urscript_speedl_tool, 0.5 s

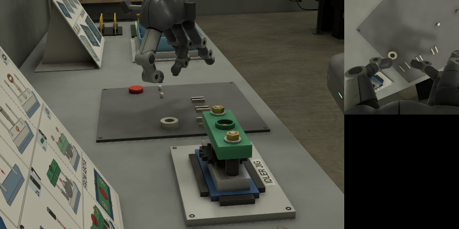R -16 272 947, 0 100 0, 54 0 84, 43, tips 0 -35 158, 30 123 159, 0 32 160, -30 125 157. Camera 1231, -1 35 94, 100 2 0

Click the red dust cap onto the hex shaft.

speedl(in_tool([0.190, 0.131, 0.052, 0.00, 0.00, -0.02]), a=5)
rq_move(182)
set_thumb([0.000, 0.000, 0.000])
set_index([0.000, 0.000, 0.000])
set_middle([0.000, 0.000, 0.000])
set_ring([0.000, 0.000, 0.000])
